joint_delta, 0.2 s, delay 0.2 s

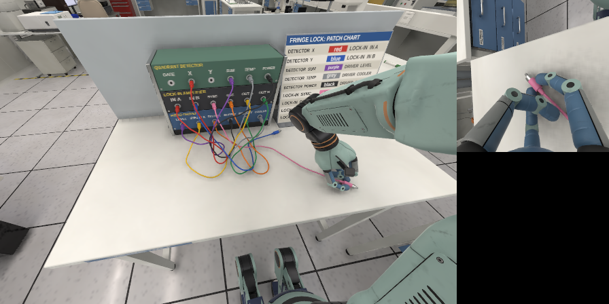R joints 8 -3 117 -36 81 -43, 271 -188 876, -46 -55 -70, 45 53 -71, 23, tips 0 28 103, 13 6 146, -15 6 146. Torso joints 36. Base. Head -9 49. Camera 96 199 1276, 65 -10 -75, -15 -99 0

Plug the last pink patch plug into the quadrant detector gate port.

R503503503501495502480t500500500i482496490m519498490 B500500500 E499500
